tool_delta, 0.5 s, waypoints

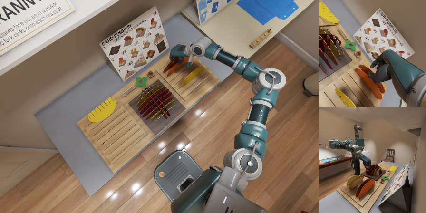R 101 871 522, -2 100 0, -89 -2 45, 5, tips 15 32 125, 15 61 126, 6 44 74, -9 40 66, -21 39 60. Base. Camera 1082, 1 96 28, 100 -1 0

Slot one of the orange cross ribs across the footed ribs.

R419492558502499543499t500499499i500500500l500501499 B500500500
